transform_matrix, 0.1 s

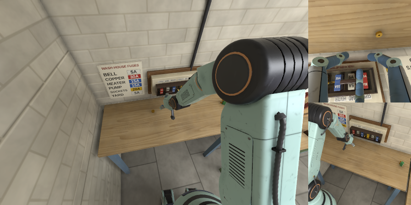R 557 100 953, 63 14 -77, 27 88 38, 47, tips 0 -36 146, 26 15 146, -25 15 146. Base. Head -3 48. Camera 50 206 1535, 67 -3 -75, -4 -100 0
matrix: -0.731 0.270 0.627 0.557 0.446 0.884 0.140 0.100 -0.516 0.382 -0.767 0.953; gripper: 0.047; thumb: 0.000 -0.036 0.146; index: 0.026 0.015 0.146; middle: -0.025 0.015 0.146
base: 0.000 0.000 0.000
head: -0.044 0.842

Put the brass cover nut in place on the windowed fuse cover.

matrix: -0.853 0.166 0.494 0.560 0.252 0.961 0.112 0.121 -0.457 0.220 -0.862 0.941; gripper: 0.031; thumb: 0.000 -0.025 0.144; index: 0.014 0.008 0.142; middle: -0.014 0.008 0.142
